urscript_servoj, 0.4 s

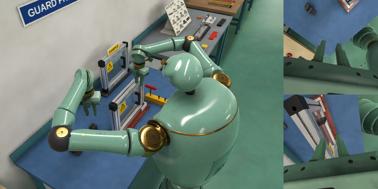R joints 111 29 -101 95 -110 103 -66, 490 -120 320, 1 0 -100, -99 -14 -1, 28. L joints 122 58 -99 113 -112 119 152, 417 269 390, 0 -1 -100, -69 -73 0, 28. Torso joints 358. Base. Camera -331 645 1201, 54 -52 -66, -70 -72 -1
servoj([1.9314, 0.5037, -1.7606, 1.6519, -1.9153, 1.7890, -1.1484]) # right
rq_move(191) # right
servoj([2.1246, 1.0056, -1.7236, 1.9784, -1.9605, 2.0687, 2.6565]) # left
rq_move(190) # left
set_torso([0.358])
set_base([0.000, 0.000, 0.0000])

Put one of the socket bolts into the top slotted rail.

servoj([1.8502, 0.7480, -1.8159, 1.8240, -1.9996, 1.7012, -1.0038]) # right
servoj([2.1253, 1.0045, -1.7240, 1.9785, -1.9612, 2.0696, 2.6570]) # left
